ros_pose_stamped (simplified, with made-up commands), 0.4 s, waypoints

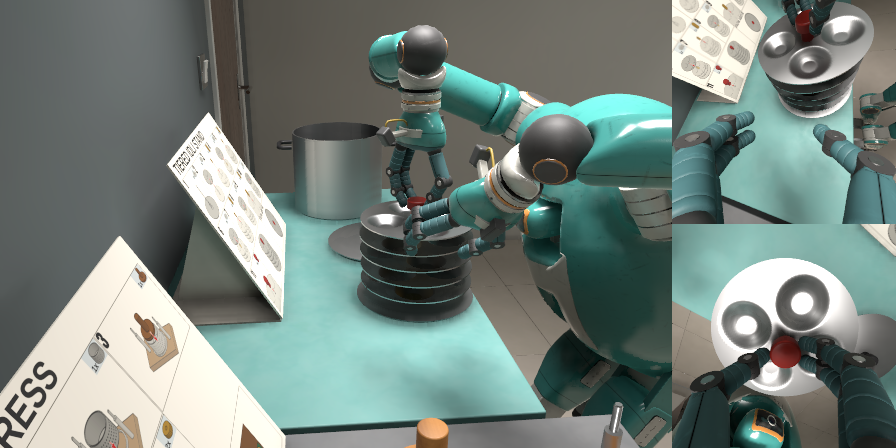R 391 69 1053, -1 0 -100, 53 -85 0, 30, tips 0 -23 144, 12 24 147, -12 24 146. L 404 239 1045, 30 -64 -71, -95 -10 -30, 64, tips 0 41 145, 12 -40 147, -12 -40 147. Base. Camera 618 931 1356, -10 -93 -36, -99 11 -2
right_pose: {position: {x: 0.3911, y: 0.0689, z: 1.0533}, orientation: {x: -0.961, y: -0.276, z: 0.007, w: 0.000}}
right_gripper: {position: 0.0302}
right_thumb: {thumb_x: 0.0000, thumb_y: -0.0233, thumb_z: 0.1444}
right_index: {index_x: 0.0115, index_y: 0.0238, index_z: 0.1466}
right_middle: {middle_x: -0.0115, middle_y: 0.0241, middle_z: 0.1462}
left_pose: {position: {x: 0.4036, y: 0.2388, z: 1.0449}, orientation: {x: 0.651, y: -0.657, z: 0.358, w: 0.128}}
left_gripper: {position: 0.0644}
left_thumb: {thumb_x: 0.0000, thumb_y: 0.0413, thumb_z: 0.1450}
left_index: {index_x: 0.0115, index_y: -0.0402, index_z: 0.1465}
left_middle: {middle_x: -0.0115, middle_y: -0.0401, middle_z: 0.1466}
base: {forward: 0.0000, left: 0.0000, turn_left: 0.000}

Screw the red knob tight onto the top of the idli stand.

right_pose: {position: {x: 0.3914, y: 0.0673, z: 1.0532}, orientation: {x: -0.771, y: -0.637, z: 0.006, w: 0.005}}
right_gripper: {position: 0.0297}
right_thumb: {thumb_x: 0.0000, thumb_y: -0.0226, thumb_z: 0.1443}
right_index: {index_x: 0.0115, index_y: 0.0234, index_z: 0.1465}
right_middle: {middle_x: -0.0115, middle_y: 0.0239, middle_z: 0.1462}
left_pose: {position: {x: 0.4035, y: 0.2388, z: 1.0445}, orientation: {x: 0.651, y: -0.657, z: 0.358, w: 0.128}}
left_gripper: {position: 0.0646}
left_thumb: {thumb_x: 0.0000, thumb_y: 0.0416, thumb_z: 0.1450}
left_index: {index_x: 0.0115, index_y: -0.0397, index_z: 0.1465}
left_middle: {middle_x: -0.0115, middle_y: -0.0397, middle_z: 0.1466}
